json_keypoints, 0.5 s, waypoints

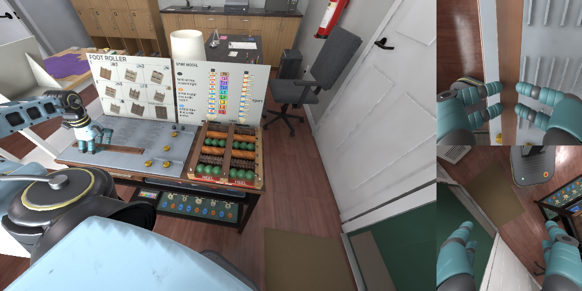R 316 -300 264, 0 0 -100, 16 99 0, 112, tips 19 -66 131, 19 66 131, -19 66 131, -19 -66 131. L 204 671 60, 0 0 -100, 91 43 0, 17, tips 19 16 109, 19 -17 110, -19 -17 109, -19 16 109. Base. Head 33 49. Camera 117 44 550, 55 36 -75, 55 -84 0
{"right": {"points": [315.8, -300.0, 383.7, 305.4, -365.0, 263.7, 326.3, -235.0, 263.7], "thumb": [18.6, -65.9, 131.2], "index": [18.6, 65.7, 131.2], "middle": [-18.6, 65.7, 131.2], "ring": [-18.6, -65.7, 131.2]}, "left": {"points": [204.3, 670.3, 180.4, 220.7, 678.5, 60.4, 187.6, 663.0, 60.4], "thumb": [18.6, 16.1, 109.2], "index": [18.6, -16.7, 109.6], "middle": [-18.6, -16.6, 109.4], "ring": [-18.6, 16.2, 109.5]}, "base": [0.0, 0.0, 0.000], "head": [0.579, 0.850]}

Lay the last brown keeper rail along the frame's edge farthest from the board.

{"right": {"points": [315.8, -300.6, 383.6, 305.4, -365.5, 263.5, 326.3, -235.4, 263.7]}, "left": {"points": [307.7, 519.3, 205.1, 318.9, 518.7, 85.1, 297.3, 519.1, 85.1], "thumb": [18.6, 12.8, 107.5], "index": [18.6, -12.3, 107.0], "middle": [-18.6, -12.2, 106.7], "ring": [-18.6, 11.6, 106.9]}, "base": [0.0, -0.2, 0.000]}
